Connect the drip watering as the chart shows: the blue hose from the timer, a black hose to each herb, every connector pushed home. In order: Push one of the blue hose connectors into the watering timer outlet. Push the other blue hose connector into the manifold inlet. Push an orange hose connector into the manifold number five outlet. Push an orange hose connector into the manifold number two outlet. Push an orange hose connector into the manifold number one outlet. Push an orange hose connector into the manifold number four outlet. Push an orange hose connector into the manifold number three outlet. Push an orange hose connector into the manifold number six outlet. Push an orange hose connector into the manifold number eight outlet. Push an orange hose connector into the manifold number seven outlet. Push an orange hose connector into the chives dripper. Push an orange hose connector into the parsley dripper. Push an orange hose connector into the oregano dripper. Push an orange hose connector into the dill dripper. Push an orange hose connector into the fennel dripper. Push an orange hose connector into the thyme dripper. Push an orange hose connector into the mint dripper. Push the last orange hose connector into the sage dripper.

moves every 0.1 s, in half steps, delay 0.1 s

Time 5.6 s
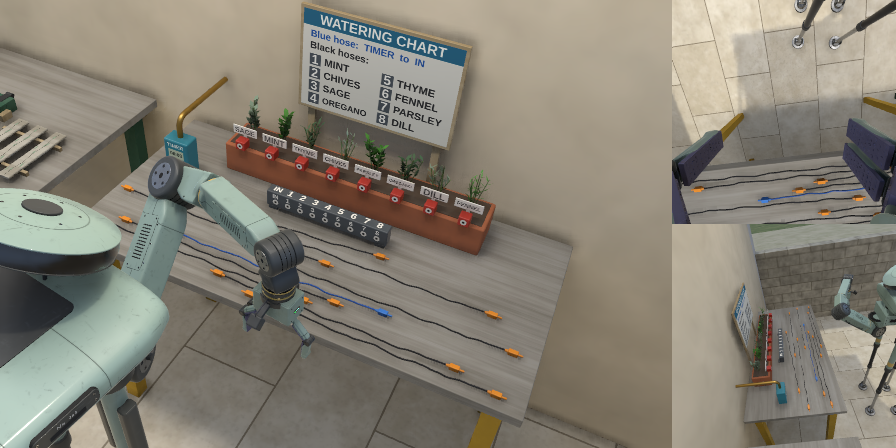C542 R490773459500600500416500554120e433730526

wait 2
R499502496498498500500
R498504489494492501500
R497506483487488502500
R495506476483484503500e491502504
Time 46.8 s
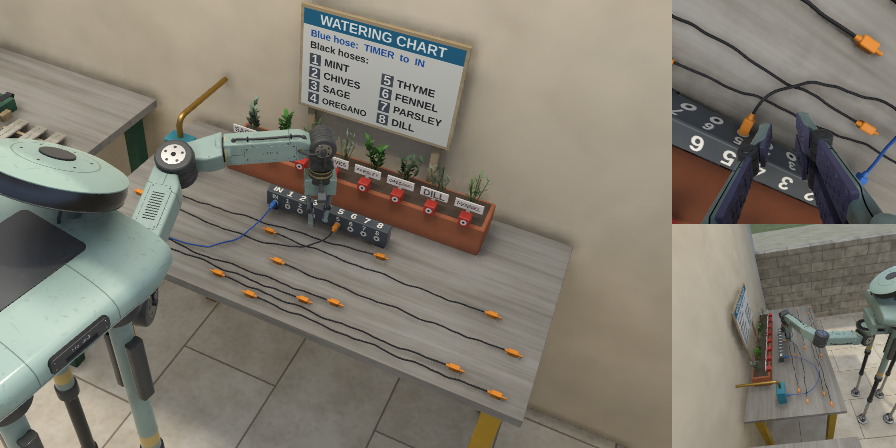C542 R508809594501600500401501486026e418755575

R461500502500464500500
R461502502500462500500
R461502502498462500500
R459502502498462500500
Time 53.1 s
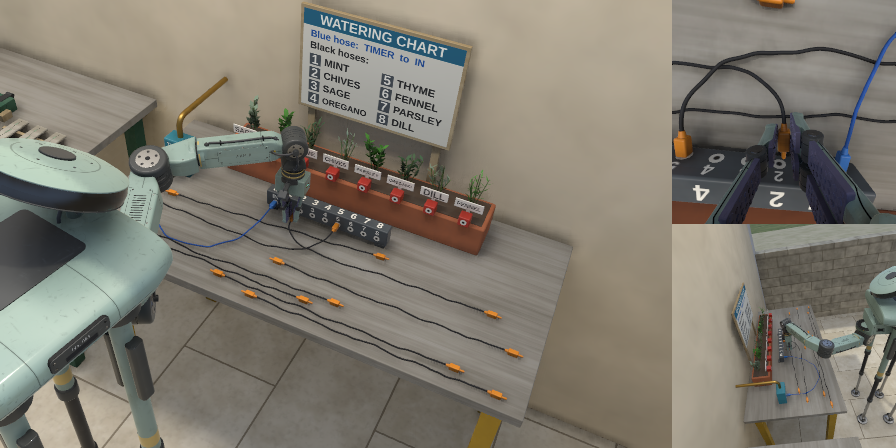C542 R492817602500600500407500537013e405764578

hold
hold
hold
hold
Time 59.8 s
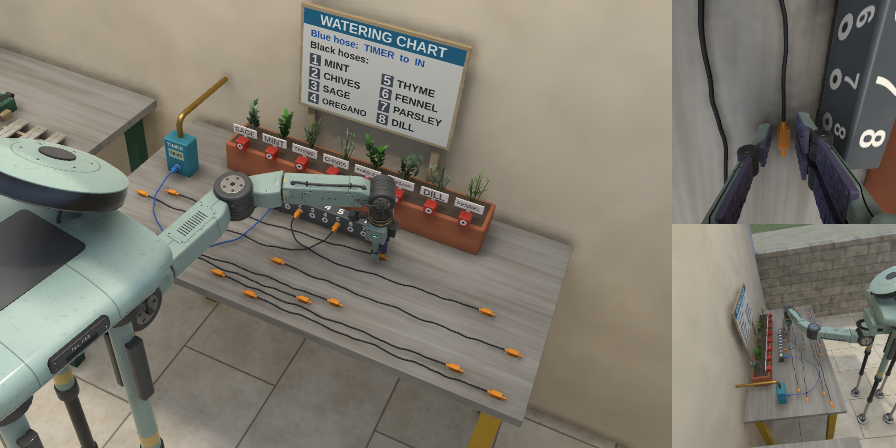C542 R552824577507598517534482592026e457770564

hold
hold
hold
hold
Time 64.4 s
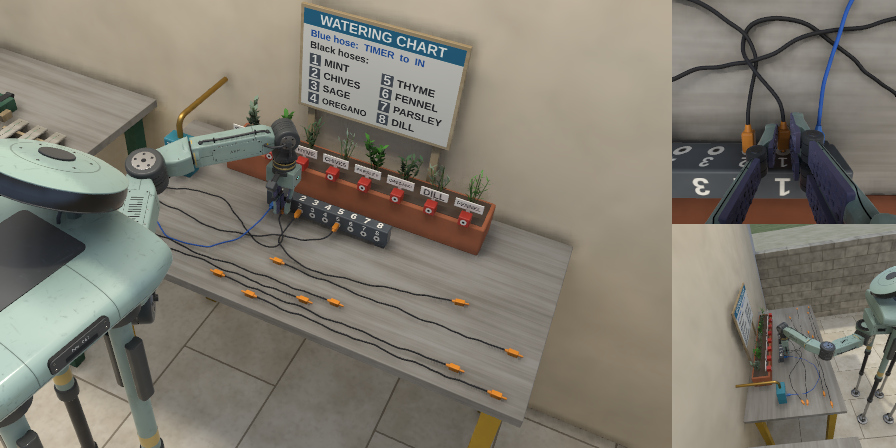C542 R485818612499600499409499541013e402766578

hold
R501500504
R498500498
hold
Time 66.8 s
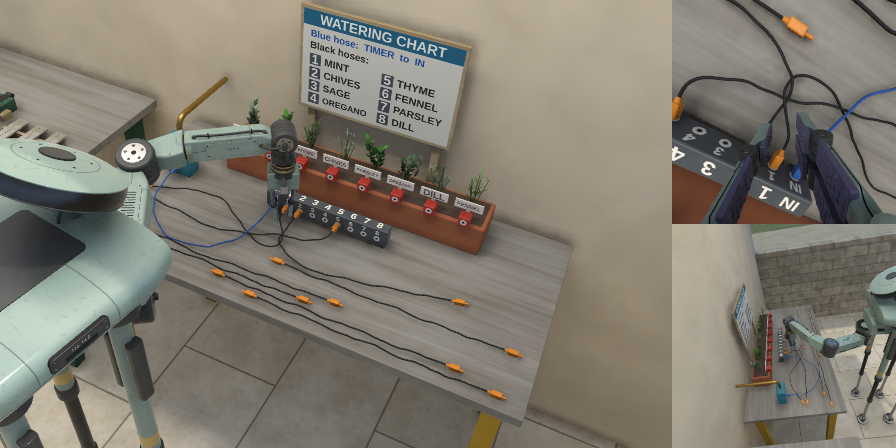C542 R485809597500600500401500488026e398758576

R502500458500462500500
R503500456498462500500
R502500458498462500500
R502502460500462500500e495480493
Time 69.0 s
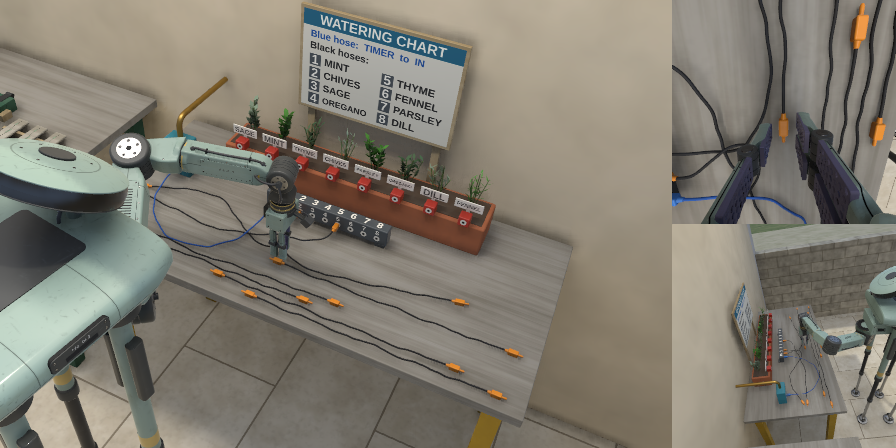C542 R487815566501600500457500410026e396752574

R500546502e503514505
R500540502
R500526500
R500512500
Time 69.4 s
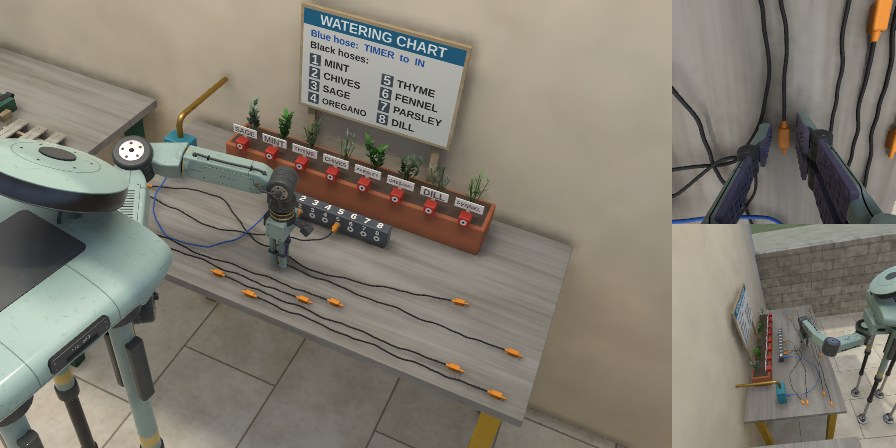C542 R487823567500600500457500410026e396755575

hold
hold
R500500500500498500474
hold
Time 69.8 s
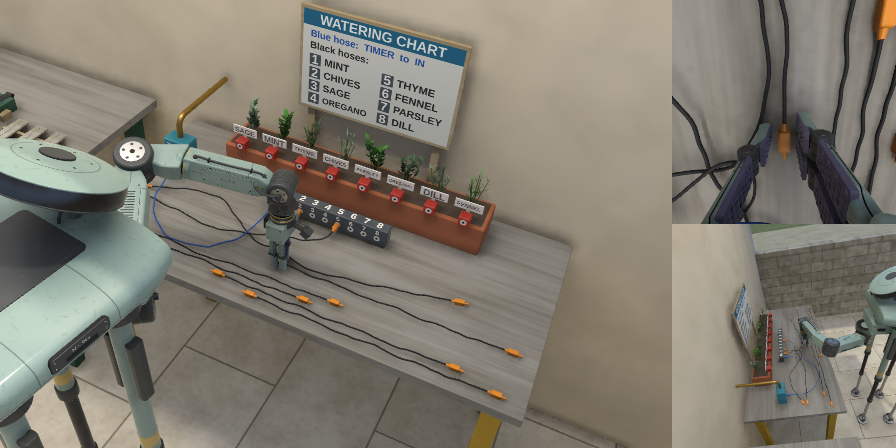C542 R487824567501600500457500410026e396756575

hold
hold
hold
hold
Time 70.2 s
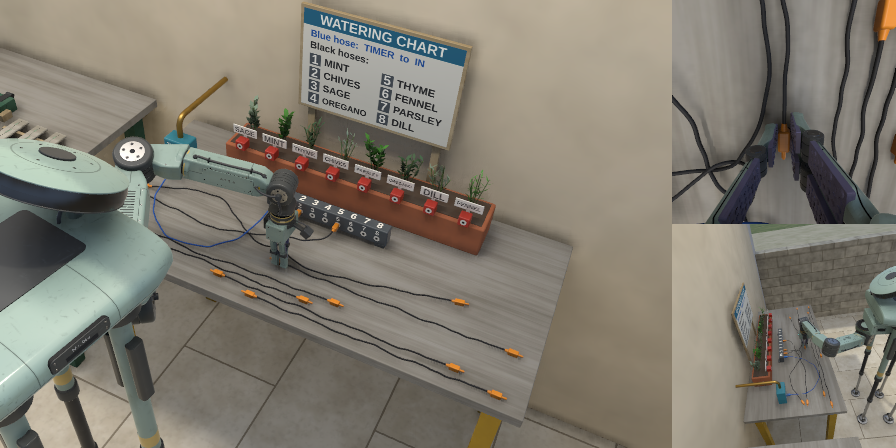C542 R487824567501600500458500409013e397756575

hold
hold
R500490500500504500500
R500478500500508500500
R500470502500518500500
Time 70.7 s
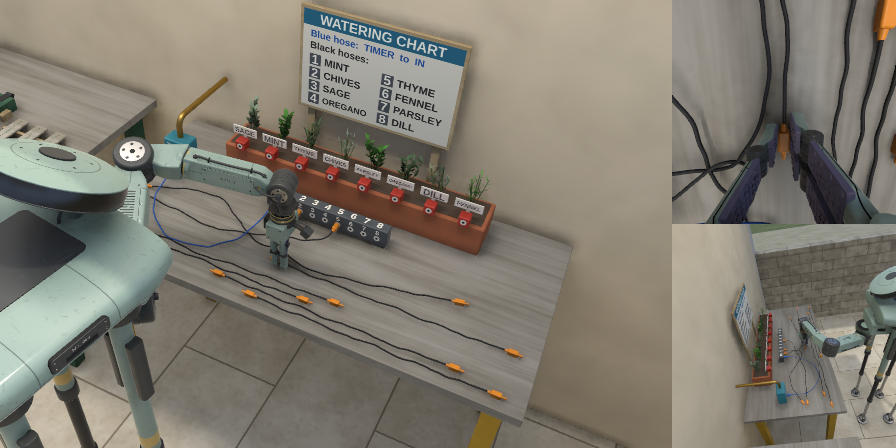C542 R487824567501600500457500410013e396756575

R502466502500528500500
R507466507500536502500
R512466511500538502500
R515472517500538500500e516498501
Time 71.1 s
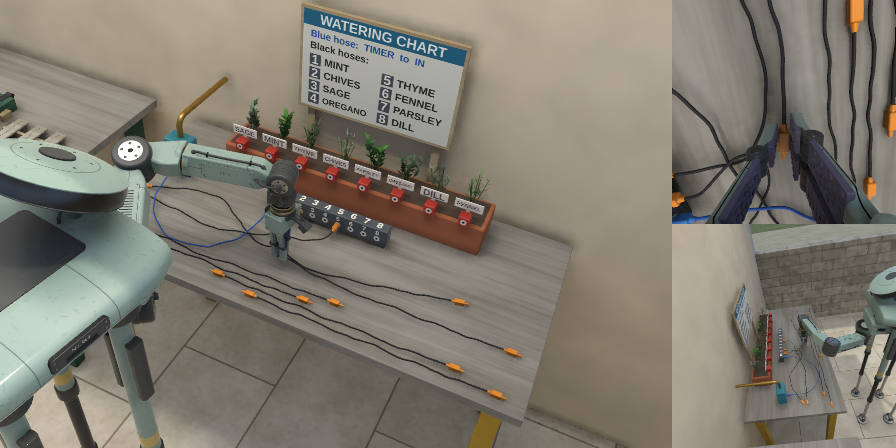C542 R487817567500600500441500419013e397755575

R518476522500538500500e516502503
R522484525500536500500e522506504
R527490526500538500500e525508505
R527494528500538500500
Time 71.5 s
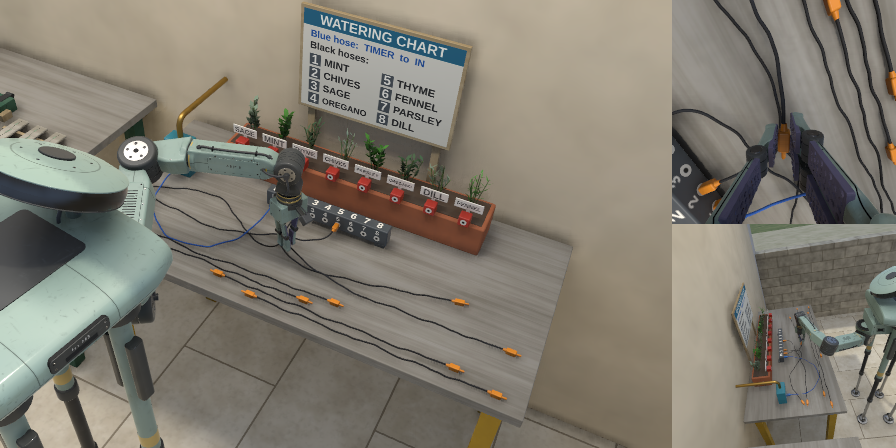C542 R491811572500600499421500439013e401755576

R527496528500538500500
R525500529500536500500
R527500530500538498500
R525500527500538498500
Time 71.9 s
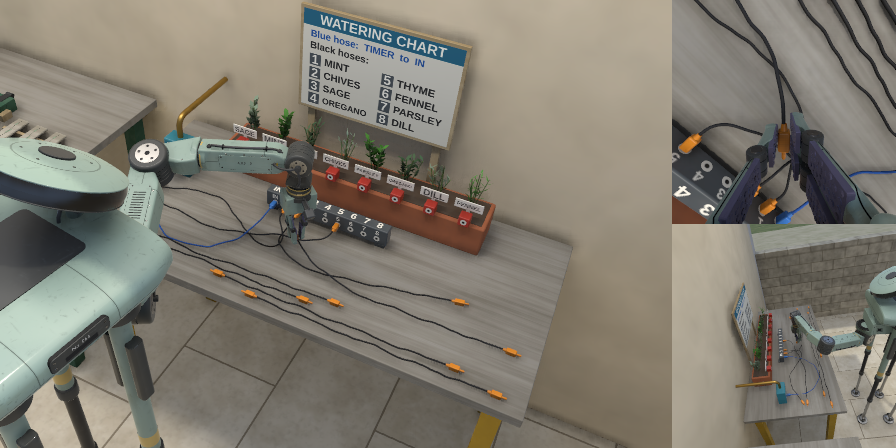C542 R497811578500600499407499463013e407758577

R525500527500536500500
R527500530500536500500e529506500
R527502530500538500500e531502498
R527502528502538498500
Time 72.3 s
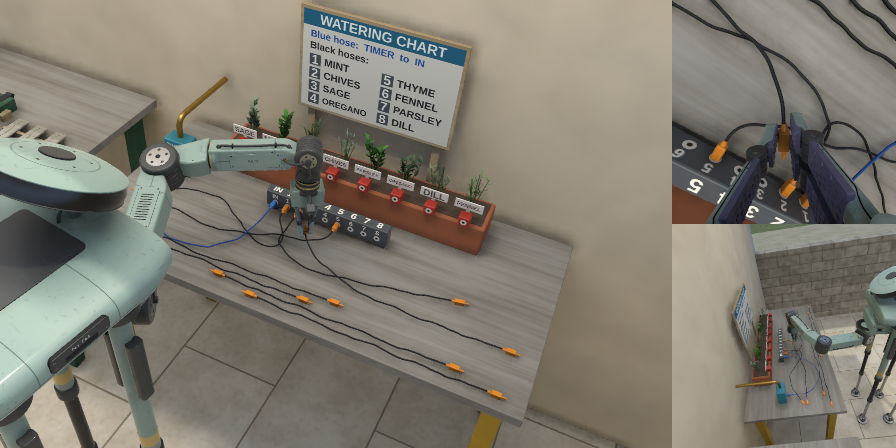C542 R503811585500600498400500492013e415761577

R525504527502538498500
R523510529500538500500
R519518528500538500500
R516526522500536500500
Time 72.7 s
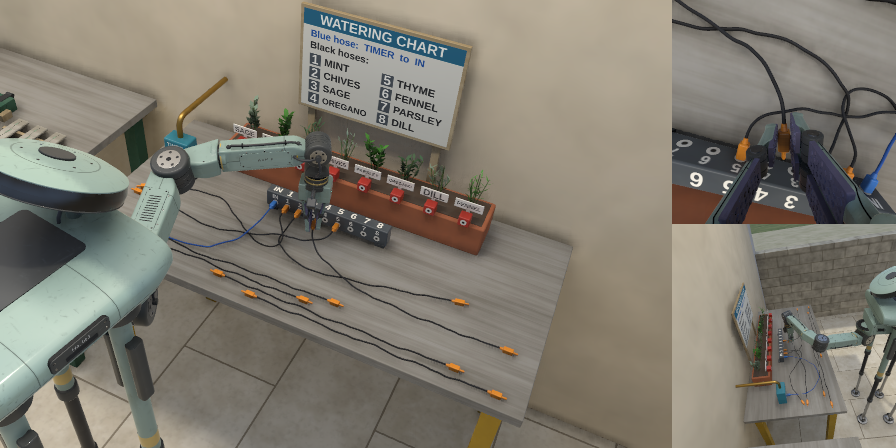C542 R507812590499600498401500517013e419763577

R511528518500534500500
R509524516500524500500
R505516513502514498500
R503508507
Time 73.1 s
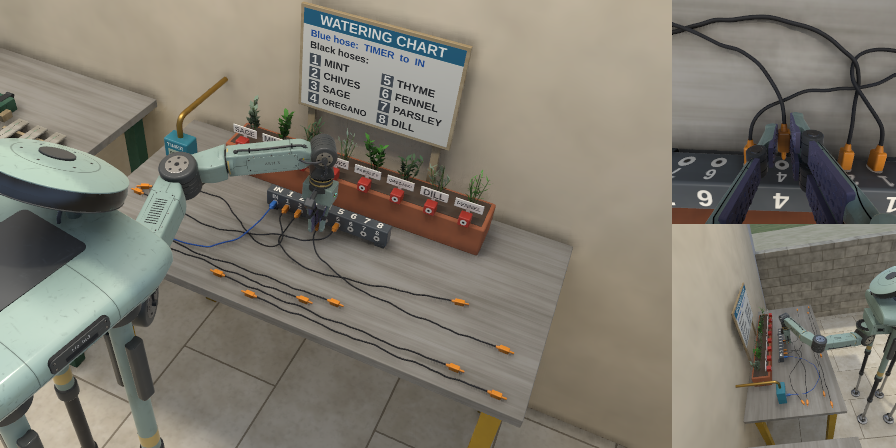C542 R510817594499600498408500539013e423768577

R502502502500502500500
R500500502
R500500500500500500500
R500500500
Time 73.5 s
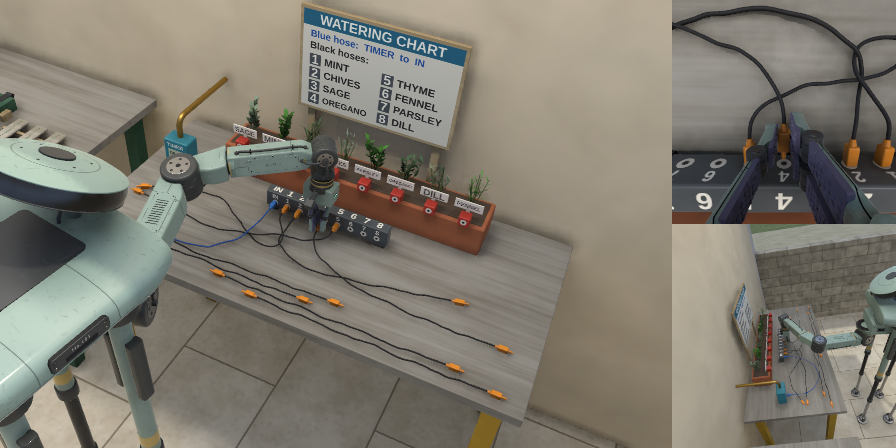C542 R510818595499600498409500542013e423768578

Re498494500
hold
hold
R500500502502500498500
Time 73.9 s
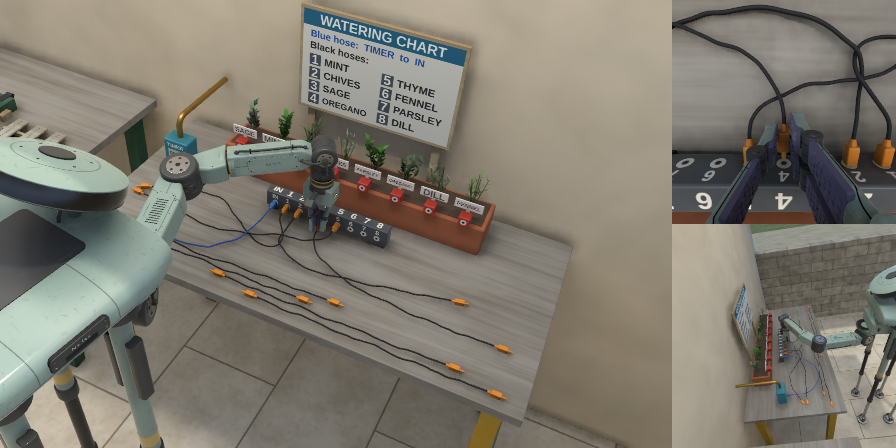C542 R510818595499600499409500542013e423767578

R503500505
R504498509502500498500
R505500513
R507500516
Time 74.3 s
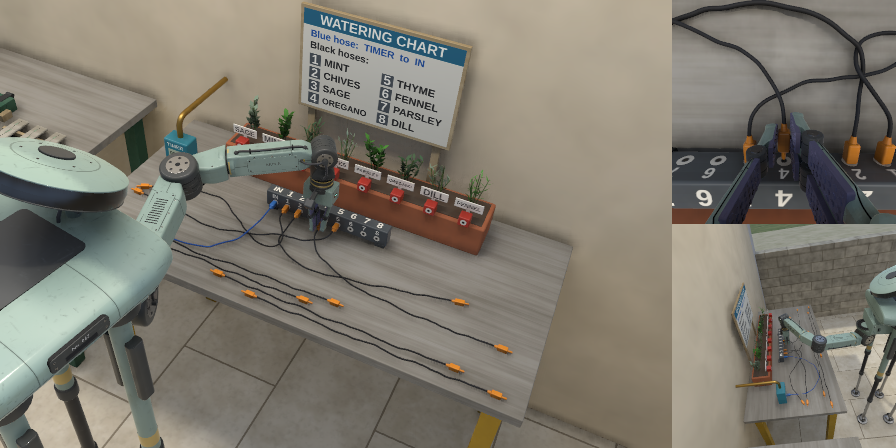C542 R511818596500600500409500542013e423768578

R509500516
R509500518
R509500518
R507502516
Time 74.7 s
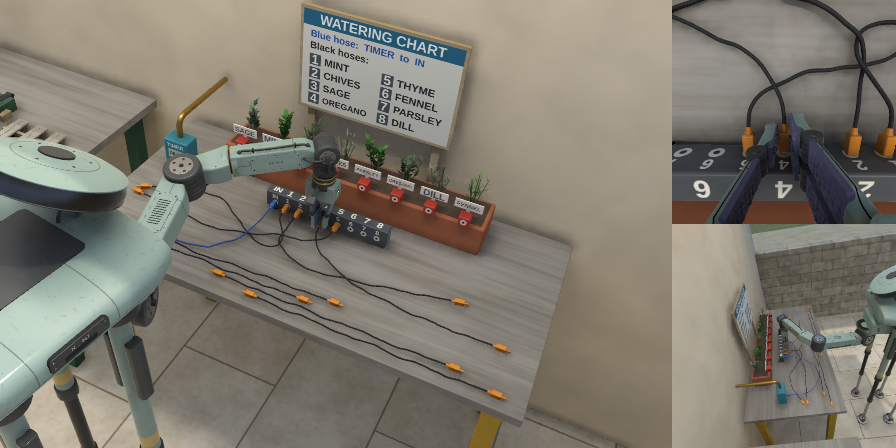C542 R512818599499600499409500542013e426768577

hold
R503502505
R500502500
R498502498
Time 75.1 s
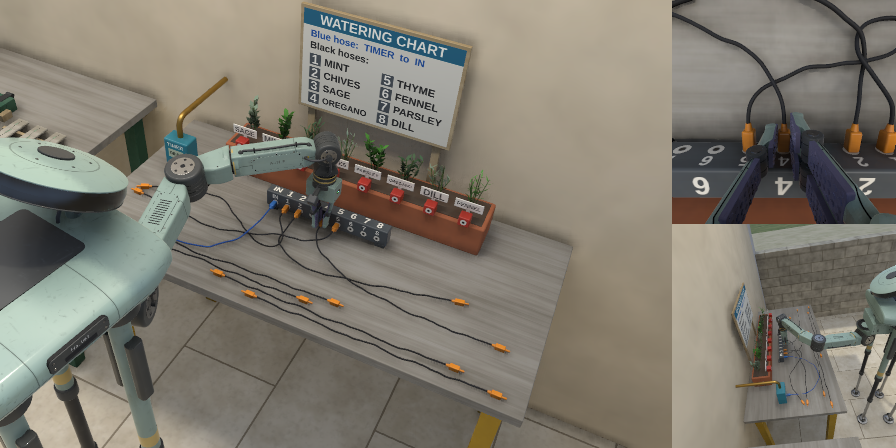C542 R512818599499600499409500542013e426768577

hold
hold
R500500500500500500514
R500500500500500500513
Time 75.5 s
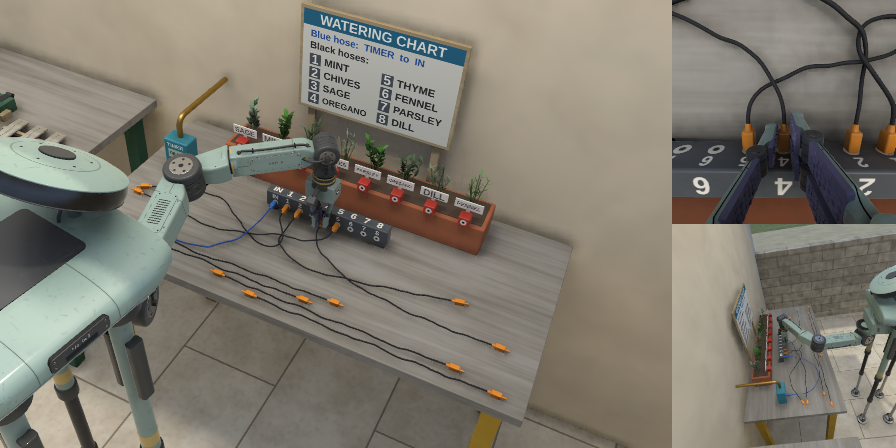C542 R512818599500600501409500542013e425768577

hold
hold
R500498500
R498486498
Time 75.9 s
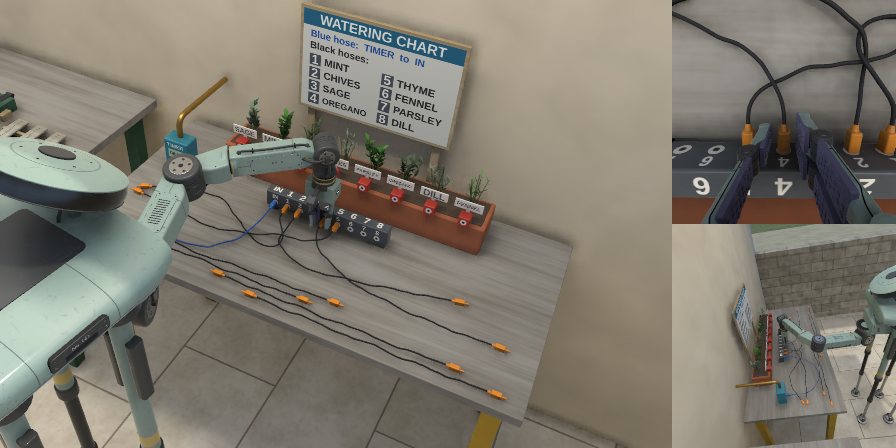C542 R512818599500600501409500542026e425768577

R497470493500504500500e501478496
R499462485500516500500
R501462476500528500500
R504474460500534500500
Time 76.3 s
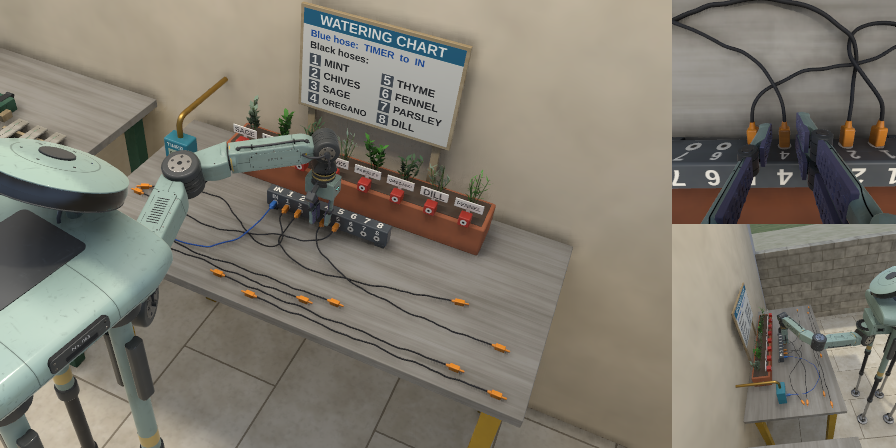C542 R512812597501600501413500549026e424764576

R504486448500536500500
R506496442500538502500
R508500440498540502500e504498499
R510500441498538500500e504498499
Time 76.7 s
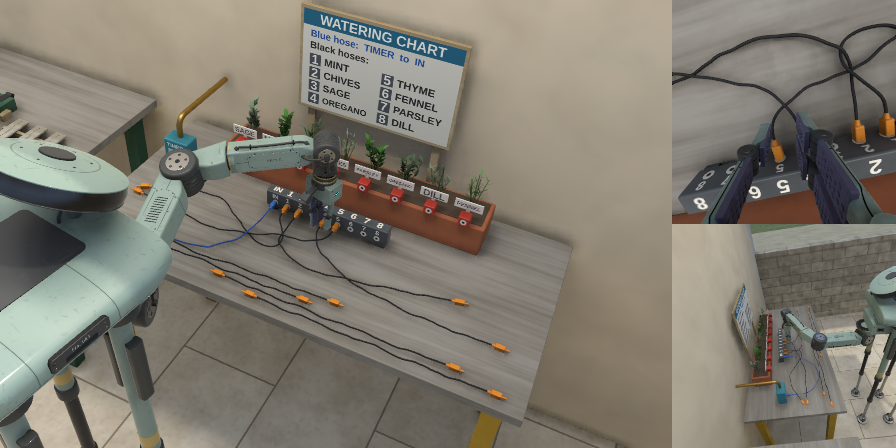C542 R513809588500600501426500567026e424764577

R510500441500538500500e504500499
R508502440500538500500e506502499
R508502440500540502500
R508502442498540502500
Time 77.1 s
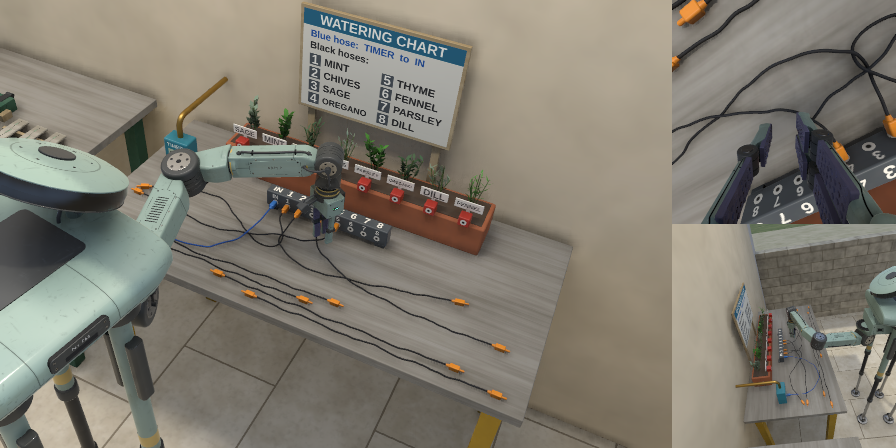C542 R515809575501600501448500585026e425764576

R508500440498538500500
R508500440500538500500
R508500440500538500500e517498495
R508502442500538502500e520496494
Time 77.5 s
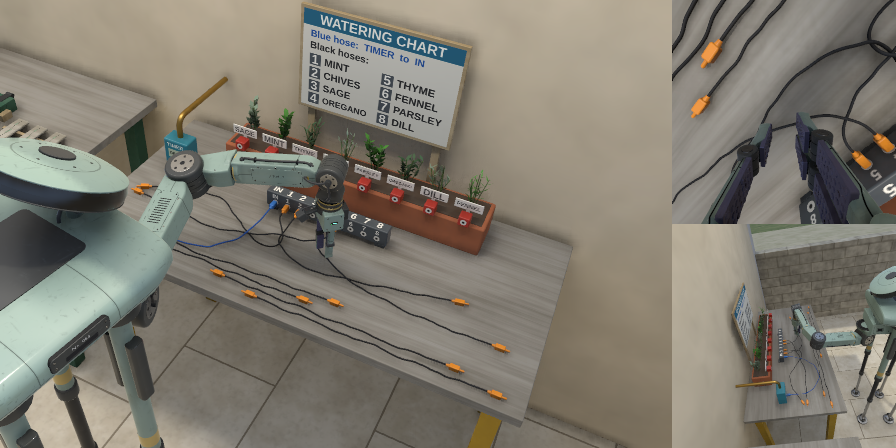C542 R516809563500600501474500596026e428765576

R508502442498538502500
R510502441498540500500
R509500443500538500500
R508500442500538500500
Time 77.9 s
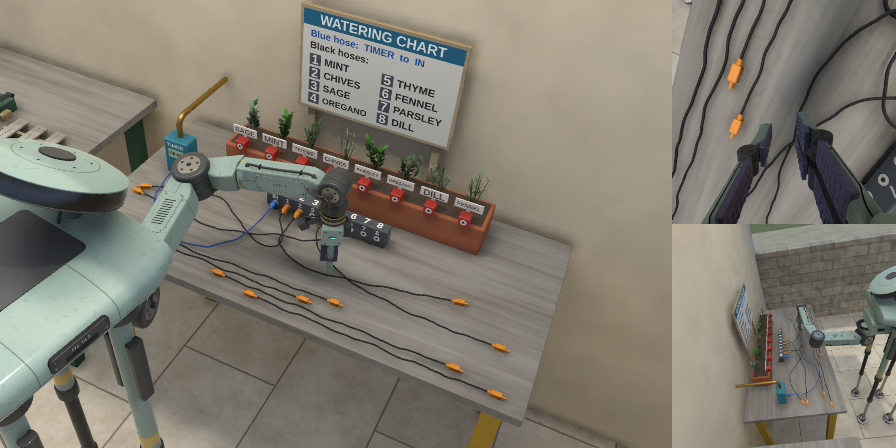C542 R518810550500600500502500600026e432765575

R508502440500538500500
R507508444500536500500e524504493
R506514450500536500500e520504494
R505518466500528500500
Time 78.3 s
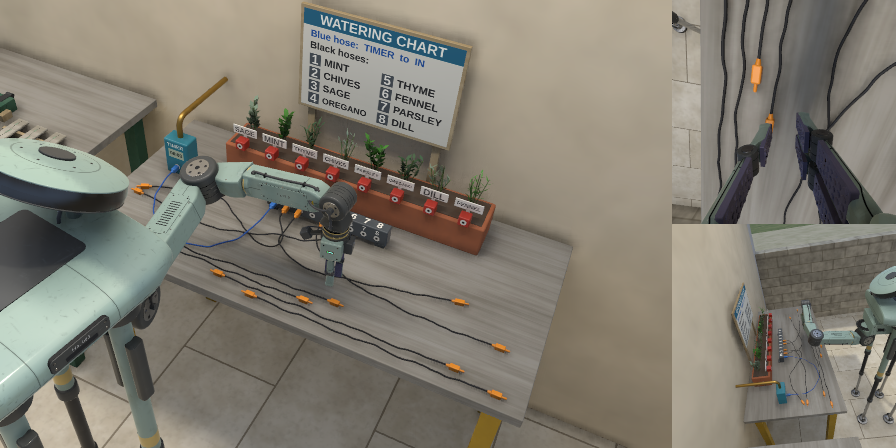C542 R519810538500600501529499596026e438766573

R503518486498516500500
R501512496498508500500
hold
hold
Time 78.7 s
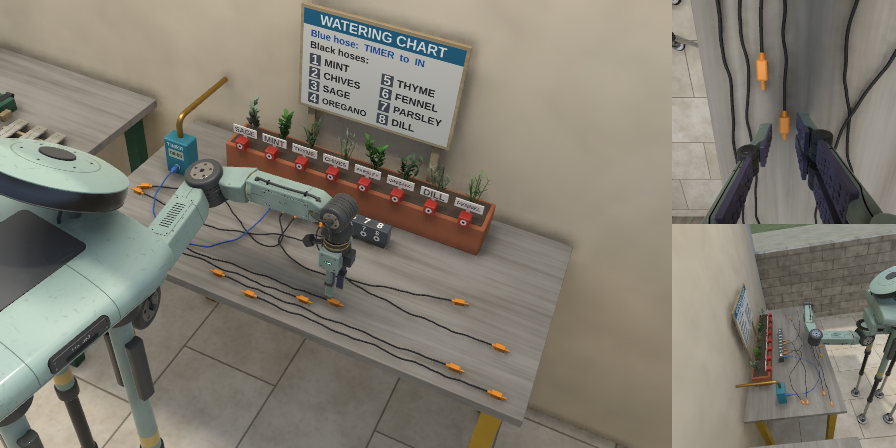C542 R520814534500600500543500591026e440768573

hold
R500510502
R500522502500498502500
R500536502
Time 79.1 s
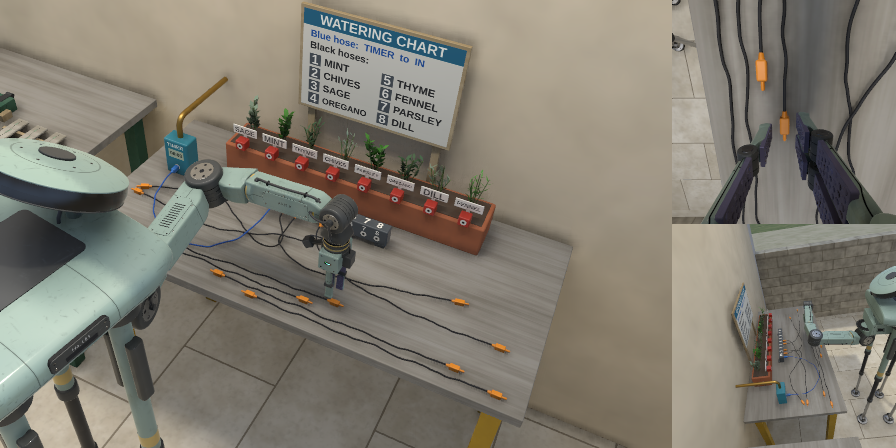C542 R520815534500600500543500590026e440768573

R500544502
R498540502
R500526500e495508503
R500512500
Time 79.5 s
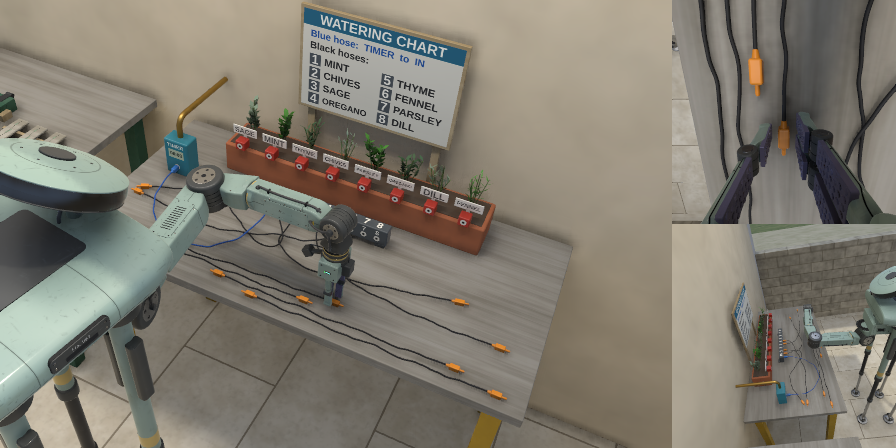C542 R520824534499600500542500591026e439773574

hold
hold
R500498500500500500474
hold
hold
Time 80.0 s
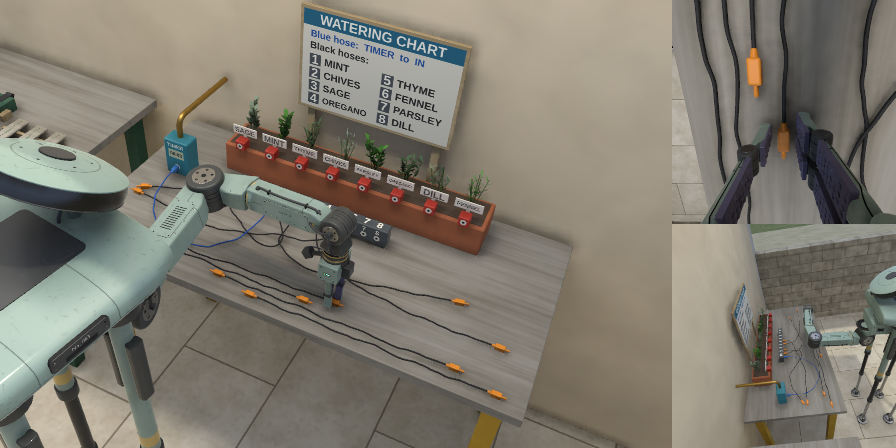C542 R520824534499600500542500591026e439773574

hold
hold
hold
hold
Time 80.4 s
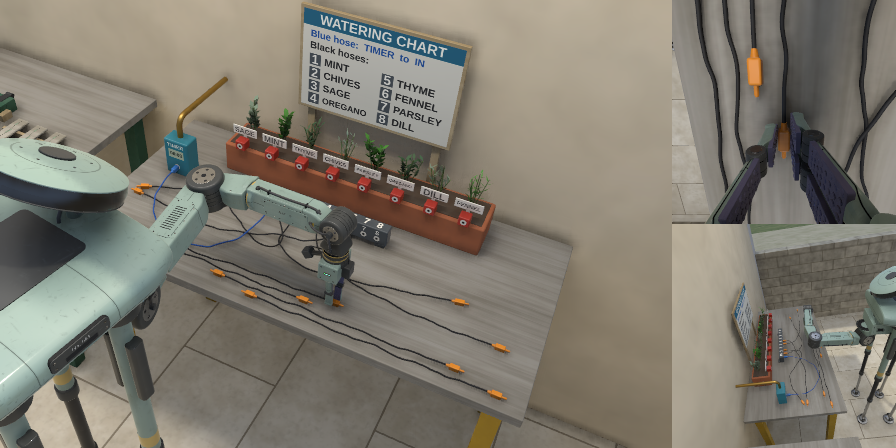C542 R520824534499600500542500591013e439773574

hold
R500488500500498500500
R500474500500492500500
R499458506500482500500
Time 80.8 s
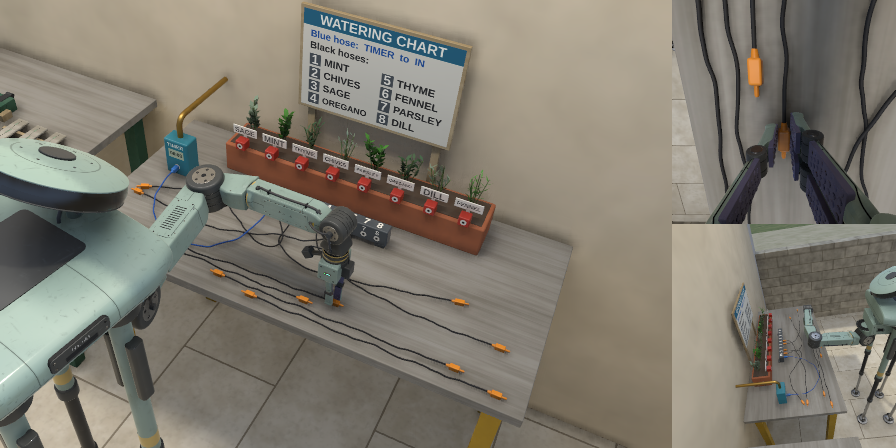C542 R520823534499600500542500591013e439773574

R495450515500472500500
R490452529500464500500e479468502
R485464544500462500500
R481478555500462502500
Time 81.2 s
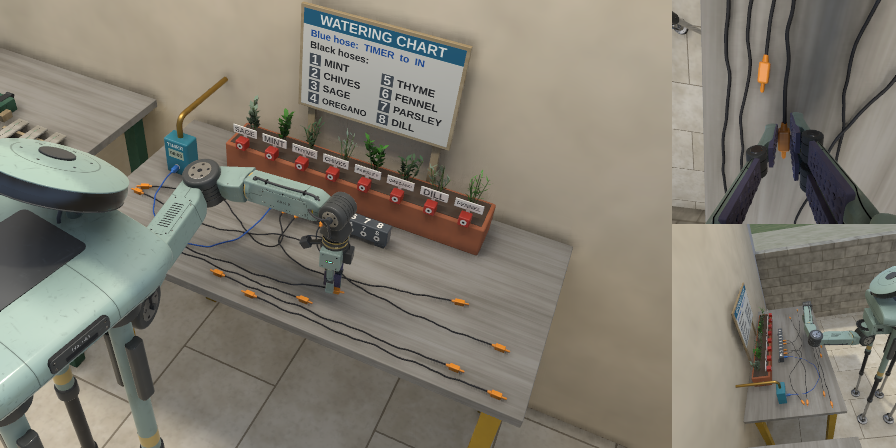C542 R519814537500600500524500597013e437767574

R480488561500462502500
R480496561500462500500
R480500561502462500500
R479500563502462500500e464492507
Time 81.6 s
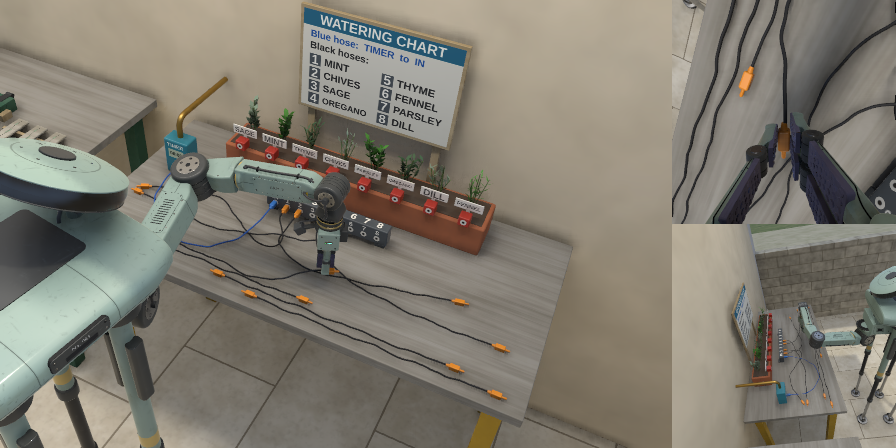C542 R515810549499600499496501600013e430766576

R479500563500462500500e466492505
R480500561500462500500e466496505
R478500561500462500500e473498505
R480500561502462500500e475494503
